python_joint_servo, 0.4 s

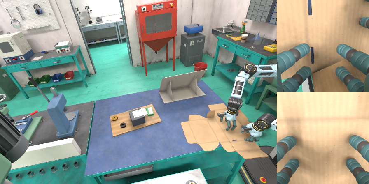R joints 98 9 -115 70 -74 71 -35, 526 -26 17, 0 0 -100, 3 -100 0, 70, tips 18 -43 131, 19 43 131, -19 42 131, -19 -43 131. L joints 103 42 -115 107 -77 57 -29, 454 94 37, 2 -28 -96, 4 -96 28, 35, tips 18 26 131, 19 -25 131, -19 -25 131, -19 27 131. Torso joints 671. Base. Camera 1070 717 936, 9 -81 -58, -99 -2 -13
right.servo_j([1.714, 0.155, -2.001, 1.224, -1.287, 1.244, -0.612])
right.gripper.move(0.070)
right.move_thumb(0.018, -0.043, 0.131)
right.move_index(0.019, 0.043, 0.131)
right.move_middle(-0.019, 0.042, 0.131)
right.move_ring(-0.019, -0.043, 0.131)
left.servo_j([1.805, 0.730, -2.004, 1.862, -1.335, 1.000, -0.515])
left.gripper.move(0.035)
left.move_thumb(0.018, 0.026, 0.131)
left.move_index(0.019, -0.025, 0.131)
left.move_middle(-0.019, -0.025, 0.131)
left.move_ring(-0.019, 0.027, 0.131)
torso.move(0.671)
base.move(0.000, 0.000, 0.000)

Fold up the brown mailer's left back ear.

right.servo_j([1.695, 0.148, -2.006, 1.207, -1.287, 1.237, -0.622])
right.gripper.move(0.069)
right.move_thumb(0.018, -0.045, 0.131)
right.move_index(0.019, 0.040, 0.131)
right.move_middle(-0.019, 0.043, 0.131)
right.move_ring(-0.019, -0.045, 0.131)
left.servo_j([1.774, 0.834, -1.915, 1.554, -1.078, 1.113, -0.962])
left.move_thumb(0.018, 0.025, 0.131)
left.move_ring(-0.019, 0.026, 0.131)
torso.move(0.670)
